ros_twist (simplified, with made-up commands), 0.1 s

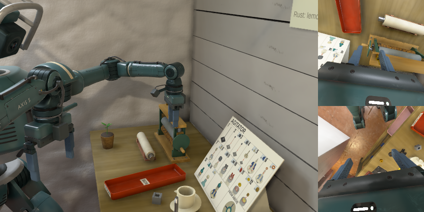R 283 -57 276, 0 0 -100, 0 100 0, 110. L 364 522 191, 0 0 -100, -64 76 0, 48. Base. Camera 809 -575 675, -40 86 -33, 91 42 1

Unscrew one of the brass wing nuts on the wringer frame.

right_twist: {linear: {x: 0.000, y: 0.000, z: 0.000}, angular: {x: 0.00, y: 0.00, z: 0.00}}
right_gripper: {position: 0.110}
left_twist: {linear: {x: 0.065, y: 0.002, z: 0.000}, angular: {x: 0.00, y: 0.00, z: 0.00}}
left_gripper: {position: 0.047}
cmd_vel: {linear: {x: 0.000, y: 0.000}, angular: {z: 0.00}}
